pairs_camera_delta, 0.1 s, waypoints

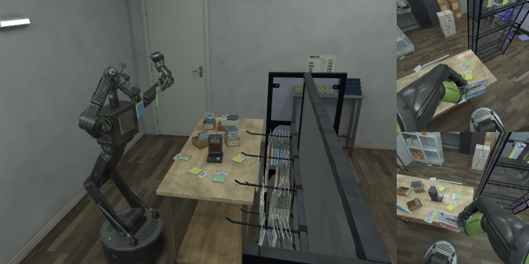R -360 -193 1793, 11 60 79, 92 24 -31, 0, tips 15 39 124, 23 50 126, 6 51 125, -10 43 56, -22 42 51. L -246 -304 2047, -26 97 1, -92 -25 30, 0, tips 16 -40 124, 24 -52 126, 7 -52 124, -10 -43 56, -22 -42 51. Base. Camera 1091, -4 -91 -40

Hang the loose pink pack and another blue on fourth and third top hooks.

R: position x=-1 y=+3 z=-5 rotation rx=+0.2 ry=+0.0 rz=+0.0 thumb thumb_x=+2 thumb_y=+11 thumb_z=-4 index index_x=-1 index_y=-5 index_z=-2 middle middle_x=-1 middle_y=-5 middle_z=-2 ring ring_x=+1 ring_y=-1 ring_z=+0 little little_x=+1 little_y=+0 little_z=+1 | L: position x=-1 y=+2 z=-5 rotation rx=+0.1 ry=+0.0 rz=+0.0 grip=+1 thumb thumb_x=+1 thumb_y=-9 thumb_z=-3 index index_x=-1 index_y=+5 index_z=-2 middle middle_x=+0 middle_y=+4 middle_z=-2 ring ring_x=+0 ring_y=+0 ring_z=+0 little little_x=+1 little_y=+0 little_z=+0 | base forward=+12 left=-45 turn_left=+0.5
